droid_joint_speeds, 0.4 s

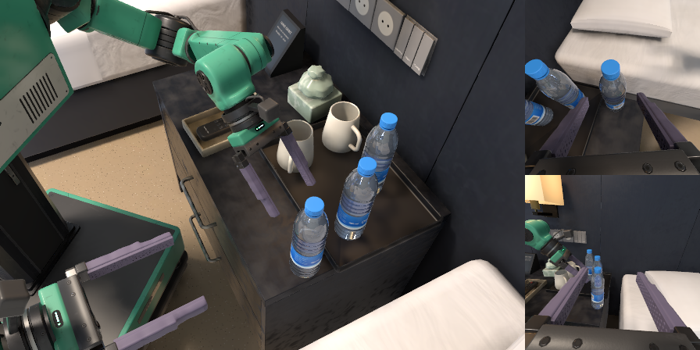R joints -17 58 11 118 -52 34 -67, 473 -157 329, 64 76 -10, 76 -65 -3, 80. L joints 32 37 -26 108 -135 74 9, 541 88 192, 62 -31 -72, -44 -90 0, 80. Torso joints 487. Camera 633 -335 789, -20 59 -79, 95 32 0

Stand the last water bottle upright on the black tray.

[-0.01, 0.00, 0.01, 0.01, 0.00, 0.00, 0.00, 0.00, 0.13, -0.39, -0.24, -0.77, -0.22, -0.45, -0.24, 0.00, 0.000]
